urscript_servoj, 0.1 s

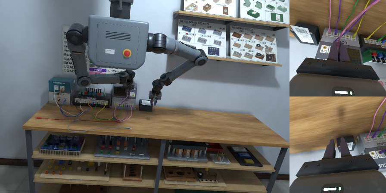R joints 64 72 -123 124 -6 -49 105, 336 -315 943, 46 -1 -89, 2 100 0, 20. L joints 24 2 -72 92 26 -89 44, 419 -100 984, 42 -1 -91, 3 100 1, 10. Torso joints 606. Base. Camera -1288 -31 1549, 94 -12 -32, -9 -99 11
servoj([1.1097, 1.2563, -2.1537, 2.1680, -0.1045, -0.8612, 1.8392]) # right
rq_move(201) # right
servoj([0.4213, 0.0277, -1.2535, 1.5975, 0.4514, -1.5599, 0.7741]) # left
rq_move(228) # left
set_torso([0.606])
set_base([0.000, 0.000, 0.0000])

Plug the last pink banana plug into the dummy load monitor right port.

servoj([1.1246, 1.4030, -2.1557, 2.2224, -0.1360, -0.7909, 1.7782]) # right
servoj([0.4354, -0.0930, -1.2459, 1.4299, 0.4342, -1.5028, 0.7851]) # left
rq_move(255) # left
set_base([0.000, 0.000, -0.0001])
